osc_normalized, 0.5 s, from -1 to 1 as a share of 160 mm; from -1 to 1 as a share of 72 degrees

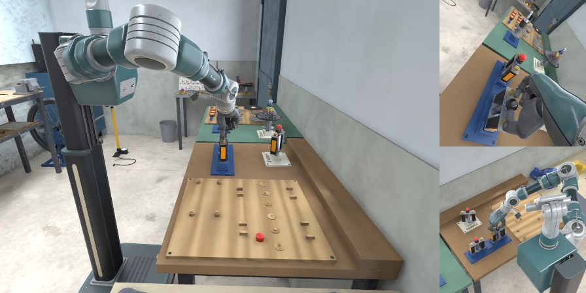R 456 8 115, 0 0 -100, 11 99 0, 14, tips 17 26 106, 17 68 107, 7 43 74, -10 40 65, -22 39 60. Base. Camera 498 -869 440, -6 92 -38, 100 7 1

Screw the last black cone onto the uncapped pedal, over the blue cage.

[-0.004, 0.007, -0.002, -0.001, 0.006, 0.664, 0.70, 0.000, 0.000, 0.000, 0.000, 0.000, 0.000, 0.000, 0.000, 0.000, 0.000, 0.000, 0.000, 0.000, 0.000, 0.000, 0.000, 0.000, 0.000]
